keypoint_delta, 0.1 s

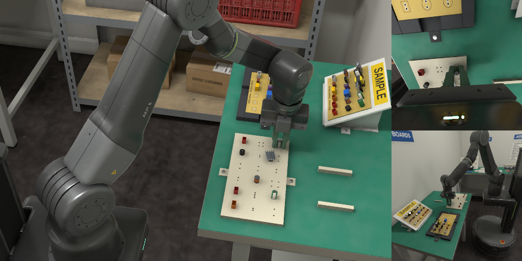R 222 945 941, 0 100 0, 98 0 -18, 12. Base. Camera 960, 1 69 72, 100 -1 0

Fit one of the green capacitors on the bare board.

R500482501505500500496500502 B500500500
